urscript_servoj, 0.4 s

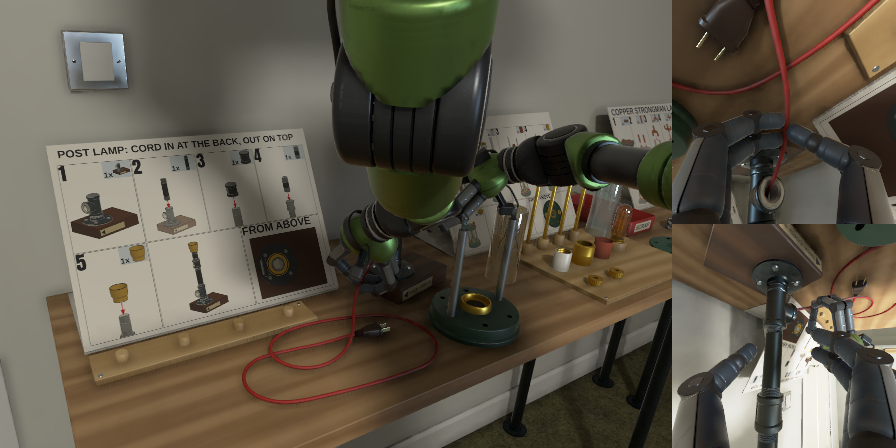R joints 20 -6 88 63 -37 166, 552 -215 158, 41 69 -59, -89 44 -12, 60, tips 0 -39 145, 12 38 146, -12 38 147. L joints -43 19 48 -59 -57 -58, 548 -88 41, 35 -18 -92, 73 67 15, 2, tips 0 11 131, 12 -8 132, -12 -8 132. Torso joints 817. Base. Camera -97 336 451, 81 -46 -36, -48 -88 5
servoj([0.3537, -0.0962, 1.5298, 1.1070, -0.6508, 2.9013]) # right
rq_move(134) # right
set_thumb([0.000, -0.039, 0.145]) # right
set_index([0.012, 0.038, 0.146]) # right
set_middle([-0.012, 0.038, 0.147]) # right
servoj([-0.7525, 0.3383, 0.8363, -1.0306, -0.9910, -1.0098]) # left
rq_move(251) # left
set_thumb([0.000, 0.011, 0.131]) # left
set_index([0.012, -0.008, 0.132]) # left
set_middle([-0.012, -0.008, 0.132]) # left
set_torso([0.817])
set_base([0.000, 0.000, 0.0000])

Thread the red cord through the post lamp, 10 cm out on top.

rq_move(133) # right
set_thumb([0.000, -0.039, 0.146]) # right
set_index([0.012, 0.039, 0.147]) # right
servoj([-0.6956, 0.2668, 0.9096, -1.1264, -0.6942, -1.0581]) # left
rq_move(255) # left
set_thumb([0.000, 0.002, 0.126]) # left
set_index([0.012, -0.002, 0.128]) # left
set_middle([-0.012, -0.002, 0.128]) # left
set_base([0.000, 0.000, 0.0001])
